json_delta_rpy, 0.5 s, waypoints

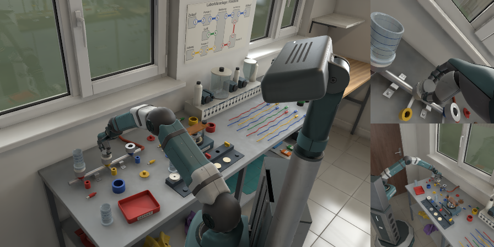R 610 -478 117, 0 0 -100, 74 -67 0, 35, tips 15 20 124, 21 70 125, 4 70 125. Base. Camera 115 641 1025, 9 -85 -53, -99 -14 5

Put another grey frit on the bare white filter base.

{"arm": {"position": {"x": -0.1, "y": 0.6, "z": -5.3}, "rotation": {"roll": -0.1, "pitch": 0.0, "yaw": 0.0}, "grip": 0.21, "thumb": {"thumb_x": 0.9, "thumb_y": 11.0, "thumb_z": -2.0}, "index": {"index_x": -0.4, "index_y": -6.6, "index_z": -1.3}, "middle": {"middle_x": 0.1, "middle_y": -3.3, "middle_z": -1.0}}}
